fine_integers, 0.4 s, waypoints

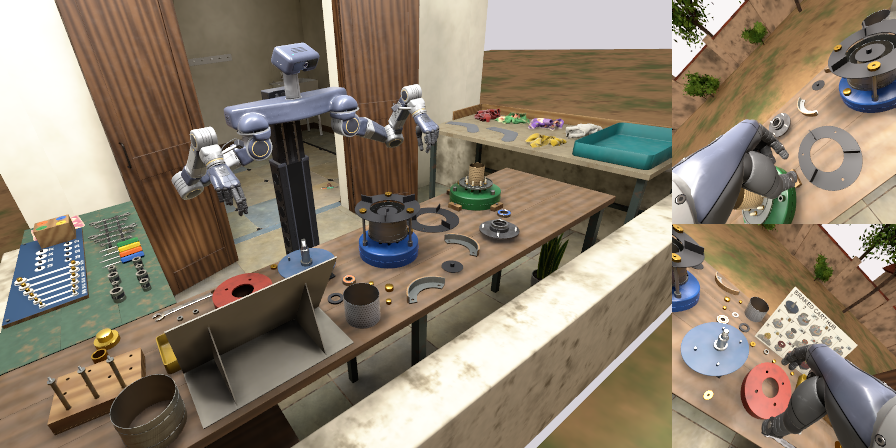R 368 -412 292, 0 0 -100, 100 8 0, 84, tips 15 -3 124, 24 96 126, 6 97 125, -10 40 66, -21 40 59. L 369 406 289, -1 0 -100, -100 10 1, 10, tips 15 -29 125, 15 -64 125, 7 -43 74, -10 -40 66, -21 -39 60. Base. Camera 1499 -683 782, -77 43 -47, 53 84 -9
36755,-41161,29201,-21321,-23055,-16,8442,1497,-288,12433,2358,9640,12561,617,9667,12526,-975,4028,6586,-2118,3953,5913,36945,40618,28905,21095,-23234,-80,1019,1534,-2857,12480,1524,-6430,12549,652,-4323,7403,-965,-3994,6617,-2103,-3923,5956,0,0,0

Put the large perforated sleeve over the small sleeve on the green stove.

36655,-41177,29259,-21326,-23060,-12,8525,1493,-333,12432,2355,9658,12558,613,9686,12526,-979,4109,6554,-2129,3948,5857,36843,40604,28841,21059,-23197,-3,1075,1553,-2835,12504,1523,-6340,12550,647,-4327,7417,-970,-3998,6615,-2151,-3997,5879,901,-12117,-8
